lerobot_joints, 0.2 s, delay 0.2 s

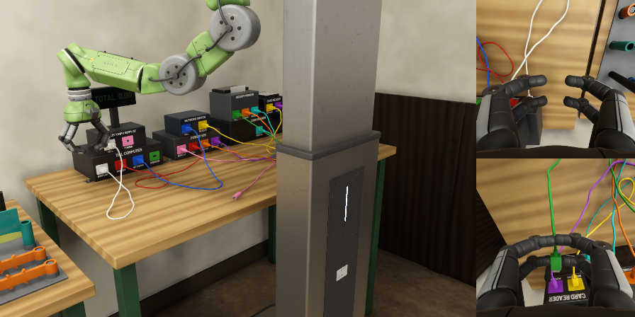R joints 40 -15 72 40 40 -119 -80, 405 -474 157, 0 -1 -100, 16 99 -1, 0, tips 17 -5 129, 18 4 128, -18 14 129, -18 -14 129. L joints 34 -19 59 62 46 -129 -77, 403 414 145, 0 0 -100, -1 100 0, 25, tips 19 20 131, 18 -20 131, -18 -20 130, -18 20 131. Torso joints 843. Base. Camera -724 810 477, 73 -61 -31, -65 -76 -2
{"right_j1.pos": 40.2, "right_j2.pos": -15.5, "right_j3.pos": 72.4, "right_j4.pos": 40.3, "right_j5.pos": 40.1, "right_j6.pos": -119.1, "right_j7.pos": -80.4, "right_grip.pos": 0, "right_thumb_x.pos": 17.1, "right_thumb_y.pos": -5.0, "right_thumb_z.pos": 128.7, "right_index_x.pos": 18.4, "right_index_y.pos": 4.0, "right_index_z.pos": 128.3, "right_middle_x.pos": -18.4, "right_middle_y.pos": 14.2, "right_middle_z.pos": 129.0, "right_ring_x.pos": -18.4, "right_ring_y.pos": -14.2, "right_ring_z.pos": 129.2, "left_j1.pos": 34.2, "left_j2.pos": -18.8, "left_j3.pos": 59.2, "left_j4.pos": 62.2, "left_j5.pos": 46.3, "left_j6.pos": -128.5, "left_j7.pos": -77.3, "left_grip.pos": 19, "left_thumb_x.pos": 18.7, "left_thumb_y.pos": 20.2, "left_thumb_z.pos": 130.7, "left_index_x.pos": 18.4, "left_index_y.pos": -20.3, "left_index_z.pos": 130.6, "left_middle_x.pos": -18.4, "left_middle_y.pos": -20.3, "left_middle_z.pos": 130.4, "left_ring_x.pos": -18.4, "left_ring_y.pos": 20.5, "left_ring_z.pos": 130.6, "t1.pos": 843.4, "forward.pos": 0.0, "left.pos": 0.0, "turn_left.pos": 0.0}

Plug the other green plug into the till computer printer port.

{"right_j1.pos": 26.5, "right_j2.pos": -26.4, "right_j3.pos": 77.5, "right_j4.pos": 46.0, "right_j5.pos": 40.7, "right_j6.pos": -119.6, "right_j7.pos": -70.0, "right_grip.pos": 0, "right_thumb_x.pos": 18.2, "right_thumb_y.pos": 17.9, "right_thumb_z.pos": 107.1, "right_index_x.pos": 18.4, "right_index_y.pos": -29.6, "right_index_z.pos": 93.0, "right_middle_x.pos": -18.4, "right_middle_y.pos": -22.2, "right_middle_z.pos": 94.4, "right_ring_x.pos": -18.4, "right_ring_y.pos": 22.7, "right_ring_z.pos": 93.6, "left_j1.pos": 34.2, "left_j2.pos": -18.6, "left_j3.pos": 58.8, "left_j4.pos": 62.1, "left_j5.pos": 46.1, "left_j6.pos": -128.1, "left_j7.pos": -77.6, "left_grip.pos": 19, "left_thumb_x.pos": 18.7, "left_thumb_y.pos": 20.4, "left_thumb_z.pos": 130.4, "left_index_x.pos": 18.4, "left_index_y.pos": -20.4, "left_index_z.pos": 130.2, "left_middle_x.pos": -18.4, "left_middle_y.pos": -20.2, "left_middle_z.pos": 130.2, "left_ring_x.pos": -18.4, "left_ring_y.pos": 20.2, "left_ring_z.pos": 130.5, "t1.pos": 845.0, "forward.pos": 0.0, "left.pos": 0.0, "turn_left.pos": 0.0}
